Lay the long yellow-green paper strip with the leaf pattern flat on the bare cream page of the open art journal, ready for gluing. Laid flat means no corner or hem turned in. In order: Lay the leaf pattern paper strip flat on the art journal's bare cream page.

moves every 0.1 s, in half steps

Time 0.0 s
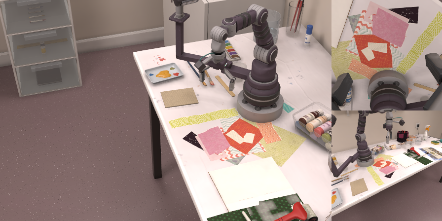C539 R536763603500600500413500549092e569720638

R500500500500500500491
R490510506500504500500
R476528516500510500475
R457552531500520500500
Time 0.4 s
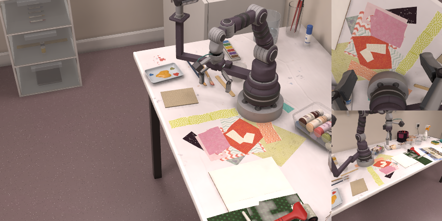C539 R535765604500600500414500551082e568720638

R439574545500532500471
R429586553500542500500
R425590555500546500475
R429590553500548500500
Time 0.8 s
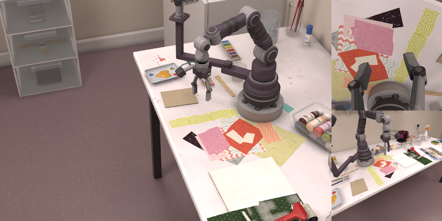C539 R524777611500600500425500566046e563722639

R431590553500550500485
R432592550501552502500
R434594549501552502500
R434600549501550502500
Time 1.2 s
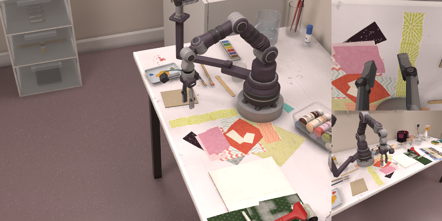C539 R514792619500600500446500584031e554727639

R434608549500548500500
R437610546500542500500
R443608541501534502500
R456594534501524502500
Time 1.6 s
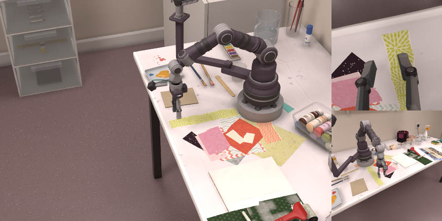C539 R503811628501600500469500595031e543738640

R467576525
R478552516
hold
hold
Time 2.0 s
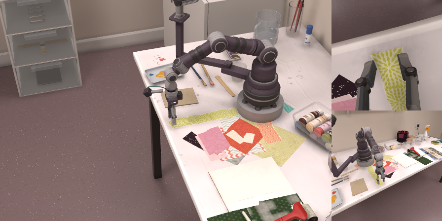C539 R499819630500600500473500596031e539746640

R498504501
hold
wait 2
R500504500
R501508502
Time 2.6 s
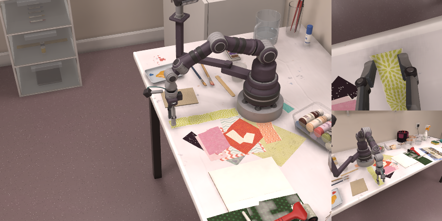C539 R499819630500600500473500596031e538747640

R501512502
R501514502
R501514502
R501514502
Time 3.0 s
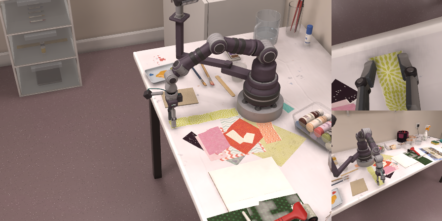C539 R499821630500600500473500596031e538748640

R501514502
R500514500
R500512500
R500500500
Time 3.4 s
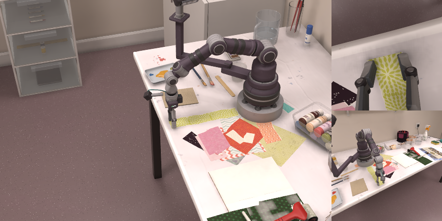C539 R499823631500600500473500596032e538749640

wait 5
R500502500
R500502500500500500490
R500502500500500500490
R500502500500500500490
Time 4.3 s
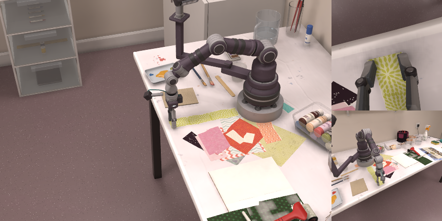C539 R499823631500600500473500596030e538749640

hold
R500504500500500500490
R500504500500500500490
R500504500500500500490
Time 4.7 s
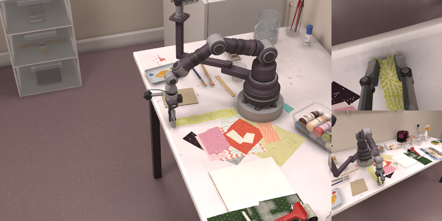C539 R499823631500600500473500596020e538748640

R500504500500500500490
R500504500500500500491
R500504500500500500494
hold
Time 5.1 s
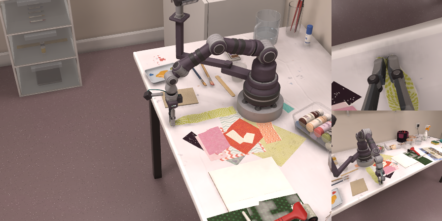C539 R499823631500600500473500596004e538749640

hold
hold
R500498500
R500492500
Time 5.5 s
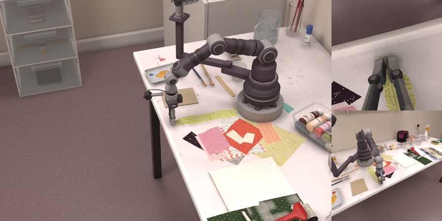C539 R499822631500600500473500596004e538749640

R500482500
R502474499500500500495
R502478499
hold
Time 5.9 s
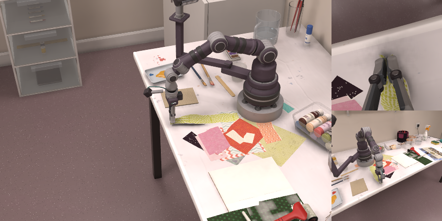C539 R499819631500600500473500596002e538746640

hold
hold
hold
hold
hold
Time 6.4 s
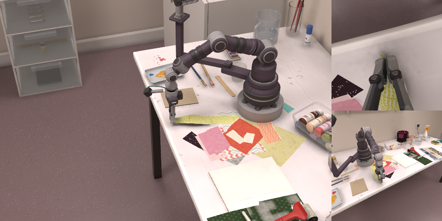C539 R499819630500600500473500596002e539746640

R500476500
R500450500
R501414497
R505390491
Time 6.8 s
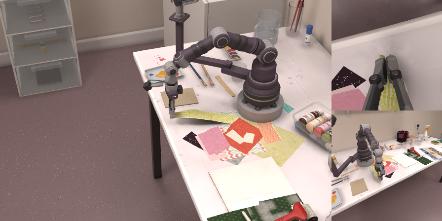C539 R499810630500600500473500596002e540742641

R512376482
R520374470498500501500
R534384451496500502500
R548400432494500502500
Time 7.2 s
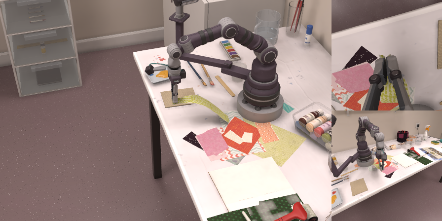C539 R503791625499600499473501596002e546733641

R562424414493500503500
R571446401491500504500
R578468392490500502500
R581482386488500503500
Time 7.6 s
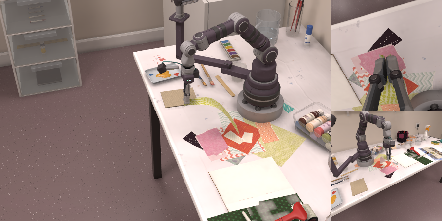C539 R513782609496600494473504596002e554727638

R582492386488502503500
R582496384489502505500
R580498385489500505500
R576500382487500505500
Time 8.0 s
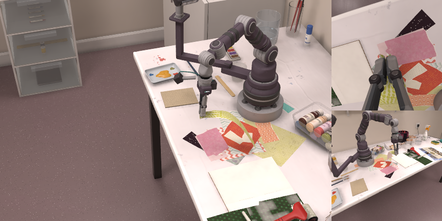C539 R526781591493599489473509596002e559726633

R573504379487500505500
R568510377487502505500
R557524377488502503500
R546542381488500503500
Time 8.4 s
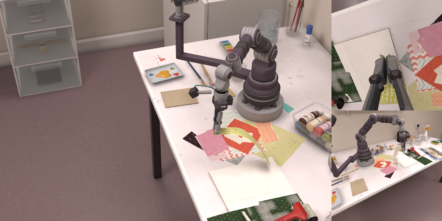C539 R536783572491598483474514595002e562731623

R526572400491500504500
R506598422491500504500
R493620447
R486630467494500502500
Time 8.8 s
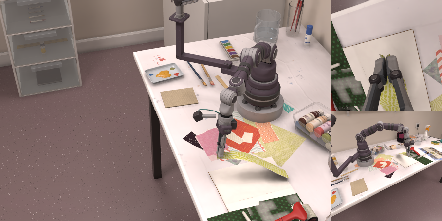C539 R537798560489597479473517595002e563744613

R484628483
R486618493
R490596498
R493572499
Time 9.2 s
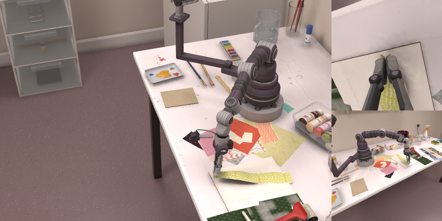C539 R535816559489597478473518595002e560755610

R496544500
hold
hold
hold
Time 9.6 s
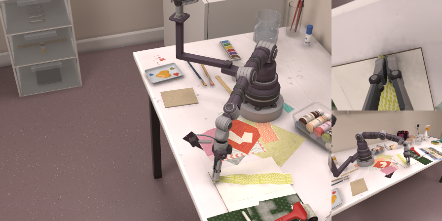C539 R535820559489597478473518595002e560759609

R500502500
hold
R500502500500500500523
hold
R500500500
hold
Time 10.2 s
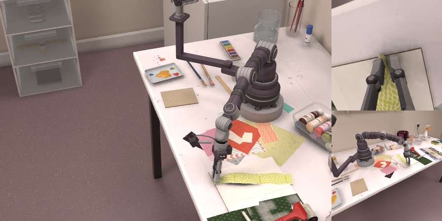C539 R535820559489597478473518595012e560759609

hold
hold
R500498500
R496486500
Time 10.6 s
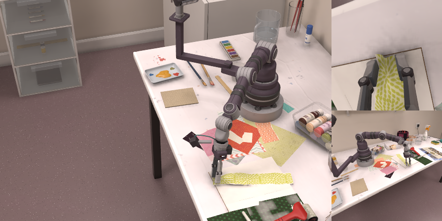C539 R535820559489597478473518595025e560759609

R494476500500500500475
R494476500
hold
hold
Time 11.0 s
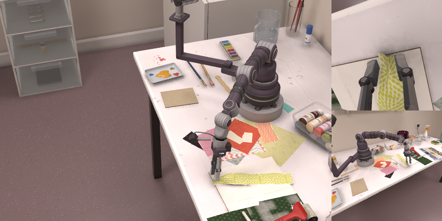C539 R534817559489597478473518595021e560758610

hold
hold
hold
hold
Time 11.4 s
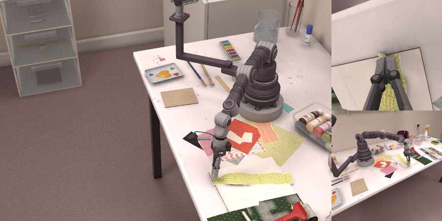C539 R534817559489597478473518595000e560757610

R500502500
R500512500
R500522500
R500526500
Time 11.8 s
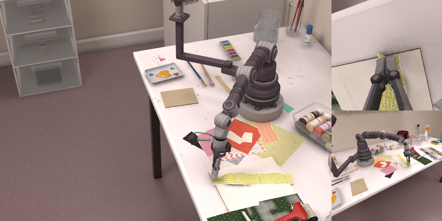C539 R534818559489597478473518595000e560758610

R500524500
R500516500
hold
hold
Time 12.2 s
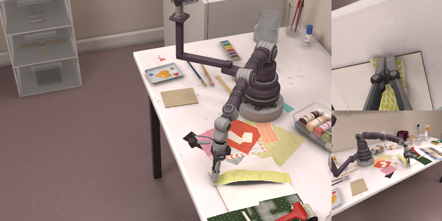C539 R534821559489597478473518595000e560761609

R500502500
hold
hold
R501482502
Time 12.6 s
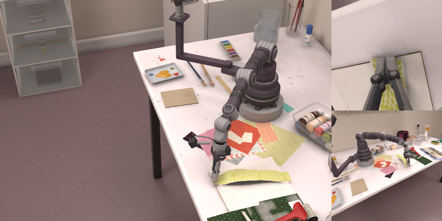C539 R534821559489597478473518595000e560761609

R502458506500500500540
R507424512500500500540
R510400520500500500540
R514388529500500500540
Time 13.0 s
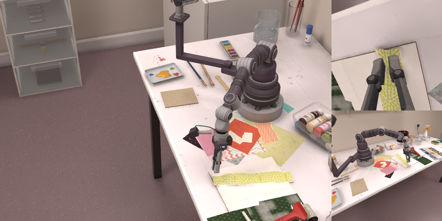C539 R534812560489597478473519595007e560751611

R519388535500500500540
R521402539500500500540
R519418535500500500540
R513446527502500499540
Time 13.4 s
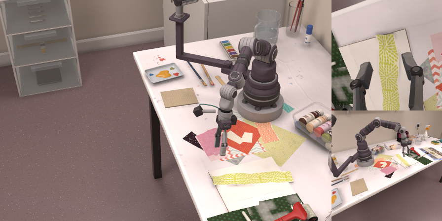C539 R537795566489597477473519594042e561737618

R506472515502500499540
R503490507502500499540
R501498502500500500533
hold
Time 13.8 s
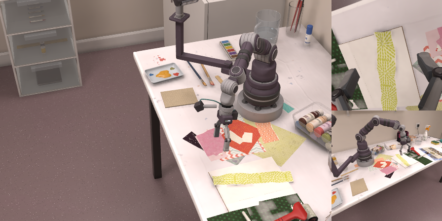C539 R538792567489597478473519595081e562734620

hold
hold
hold
hold
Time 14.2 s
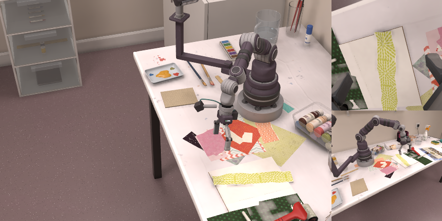C539 R538792567489597478473519595092e562734620

hold
hold
hold
hold
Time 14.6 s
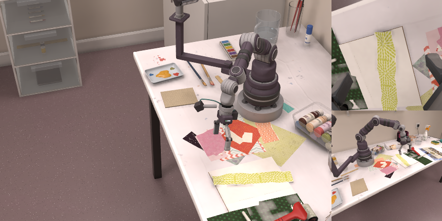C539 R538792567489597478473519595092e562734620

hold
hold
hold
hold
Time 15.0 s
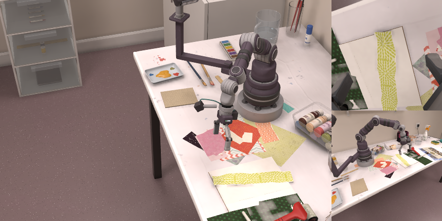C539 R538792567489597478473519595092e562734620

done
